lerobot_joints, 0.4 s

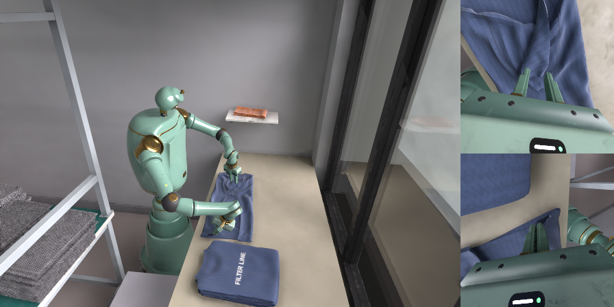R joints 56 45 -64 72 126 -125 -25, 423 -336 846, -45 11 -89, -89 -6 44, 3. L joints 66 24 -80 99 97 -121 -7, 445 107 882, 8 15 -99, 87 -49 -1, 30. Torso joints 362. Base. Camera 676 -1376 1877, -15 87 -47, 98 17 1
{"right_j1.pos": 56.5, "right_j2.pos": 45.4, "right_j3.pos": -64.3, "right_j4.pos": 72.4, "right_j5.pos": 126.0, "right_j6.pos": -124.9, "right_j7.pos": -25.3, "right_grip.pos": 2, "left_j1.pos": 65.5, "left_j2.pos": 24.0, "left_j3.pos": -80.2, "left_j4.pos": 98.6, "left_j5.pos": 96.8, "left_j6.pos": -120.7, "left_j7.pos": -6.8, "left_grip.pos": 27, "t1.pos": 362.4, "forward.pos": 0.0, "left.pos": 0.0, "turn_left.pos": 0.0}

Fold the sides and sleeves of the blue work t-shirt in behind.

{"right_j1.pos": 57.4, "right_j2.pos": 42.7, "right_j3.pos": -64.5, "right_j4.pos": 66.1, "right_j5.pos": 126.1, "right_j6.pos": -126.3, "right_j7.pos": -27.6, "right_grip.pos": 4, "left_j1.pos": 65.5, "left_j2.pos": 24.0, "left_j3.pos": -80.2, "left_j4.pos": 98.6, "left_j5.pos": 96.8, "left_j6.pos": -120.7, "left_j7.pos": -6.9, "left_grip.pos": 27, "t1.pos": 362.4, "forward.pos": 0.1, "left.pos": -0.2, "turn_left.pos": 0.0}
